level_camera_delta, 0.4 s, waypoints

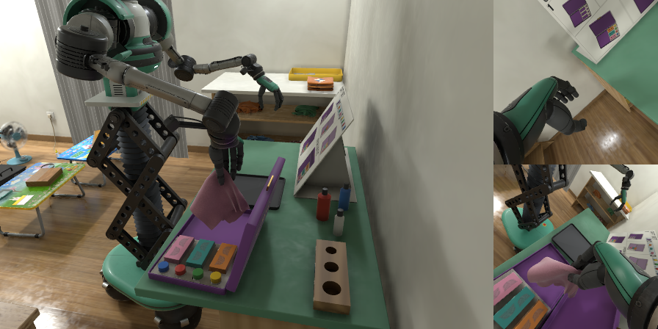R -69 385 710, 1 100 -2, -2 2 100, 0, tips 15 35 125, 23 49 125, 5 50 126, -12 47 122, -27 69 109. L 93 433 1453, -1 100 2, -92 -2 40, 51, tips 14 -13 124, 21 -79 126, 4 -79 125, -12 -80 121, -27 -82 109. Base. Camera 1358, -1 45 90, 100 2 0

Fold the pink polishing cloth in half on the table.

R510500485499466500500t502524491i497489495m500492496r500500500l500498500 L500500500500500500501t500500501i500500500m500500501r500500500l500500500
